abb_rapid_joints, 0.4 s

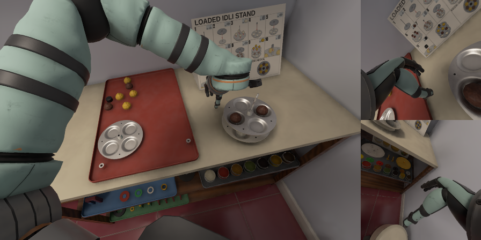R joints 41 134 -76 144 23 -15 98, 303 -409 72, -7 7 -100, 100 -2 -7, 81, tips 13 -10 103, 18 89 104, 3 90 105. L joints 122 40 -111 101 -131 90 -81, 560 89 127, 1 -2 -100, -80 -60 0, 46, tips 12 -10 105, 20 -69 105, 6 -69 105. Torso joints 179. Base. Head 22 41. Camera 178 30 507, 54 28 -79, 36 -93 -8
T_ROB_R: MoveAbsJ [41.0,134.3,-76.4,143.9,22.9,-15.3,98.3], vmax, fine, tool0;
T_ROB_R: g_MoveTo 80.6;
T_ROB_R: Set_thumb [12.6,-10.3,103.3];
T_ROB_R: Set_index [17.8,89.0,104.3];
T_ROB_R: Set_middle [3.4,89.6,105.3];
T_ROB_L: MoveAbsJ [122.4,40.4,-110.7,100.8,-130.7,90.0,-81.4], vmax, fine, tool0;
T_ROB_L: g_MoveTo 46.4;
T_ROB_L: Set_thumb [12.1,-9.8,104.5];
T_ROB_L: Set_index [20.3,-68.7,105.1];
T_ROB_L: Set_middle [5.7,-68.9,105.0];
Set_torso [178.5];
Set_base [0.0,0.0,0.0];
Set_head [21.8,41.2];

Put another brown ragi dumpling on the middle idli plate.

T_ROB_R: MoveAbsJ [41.1,134.8,-76.5,144.0,22.8,-14.9,98.2], vmax, fine, tool0;
T_ROB_L: MoveAbsJ [118.9,52.4,-115.1,100.1,-132.4,88.6,-80.2], vmax, fine, tool0;
T_ROB_L: g_MoveTo 46.9;
T_ROB_L: Set_thumb [12.2,-9.5,104.5];
T_ROB_L: Set_index [20.3,-68.9,105.1];
T_ROB_L: Set_middle [5.7,-69.2,105.1];
Set_torso [177.3];
Set_base [0.0,-0.1,0.0];
